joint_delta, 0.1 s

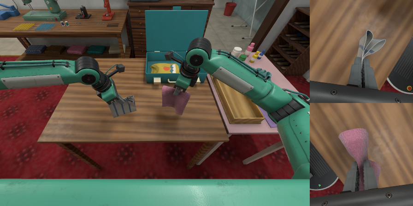R joints 64 33 -58 114 73 -101 4, 536 -98 200, 11 18 -98, 92 -40 2, 9. L joints 95 52 -104 122 84 -60 2, 514 156 164, 16 -31 -94, -93 -37 -4, 3. Torso joints 630. Base. Head 0 52. Camera 131 1 634, 62 0 -79, 0 -100 0

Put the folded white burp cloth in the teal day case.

R514503500486505497574496 L504499502501488492594497
